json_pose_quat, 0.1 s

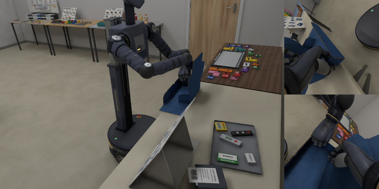R 495 61 860, 4 3 -100, -2 100 3, 0, tips 14 44 123, 21 52 126, 4 49 125, -12 50 121, -28 89 109. L 420 147 781, 24 17 -95, 5 98 19, 6, tips 15 -35 124, 21 -57 125, 4 -55 123, -13 -53 121, -27 -55 110. Base. Camera 987 -1339 1543, -48 73 -48, 85 52 -6
{"right": {"position": [0.495, 0.061, 0.860], "rotation": [0.022, -0.012, 1.000, 0.014], "gripper": 0.000, "thumb": [0.014, 0.044, 0.123], "index": [0.021, 0.052, 0.126], "middle": [0.004, 0.049, 0.125], "ring": [-0.012, 0.050, 0.121], "little": [-0.028, 0.089, 0.109]}, "left": {"position": [0.420, 0.147, 0.781], "rotation": [0.119, 0.037, 0.988, 0.091], "gripper": 0.006, "thumb": [0.015, -0.035, 0.124], "index": [0.021, -0.057, 0.125], "middle": [0.004, -0.055, 0.123], "ring": [-0.013, -0.053, 0.121], "little": [-0.027, -0.055, 0.110]}, "base": [0.000, 0.000, 0.000]}

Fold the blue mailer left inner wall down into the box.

{"right": {"position": [0.495, 0.101, 0.861], "rotation": [0.038, -0.020, 0.999, 0.018], "thumb": [0.015, 0.044, 0.122], "index": [0.021, 0.049, 0.125], "middle": [0.004, 0.050, 0.125], "little": [-0.028, 0.089, 0.110]}, "left": {"position": [0.420, 0.148, 0.779], "rotation": [0.118, 0.038, 0.988, 0.092], "gripper": 0.000, "thumb": [0.015, -0.048, 0.120], "index": [0.021, -0.050, 0.122], "middle": [0.004, -0.053, 0.122]}}
